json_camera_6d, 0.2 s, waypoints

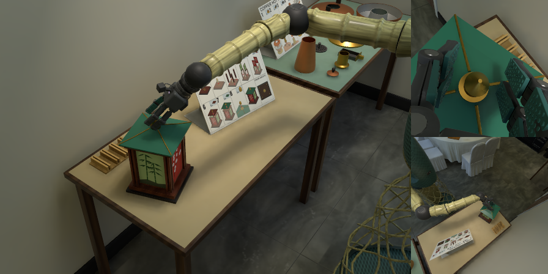R -182 -68 1542, -69 58 44, -4 -64 77, 56. Base. Camera 1222, -1 -78 -63
{"arm": {"position": [-0.182, -0.068, 1.542], "rotation": [-0.725, -0.515, -0.457, -0.035, -0.636, 0.771], "gripper": 0.056}, "base": [0.000, 0.000, 0.000]}

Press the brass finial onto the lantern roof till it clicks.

{"arm": {"position": [-0.182, -0.071, 1.539], "rotation": [-0.726, -0.514, -0.458, -0.035, -0.637, 0.770], "gripper": 0.056}, "base": [0.000, 0.000, 0.000]}
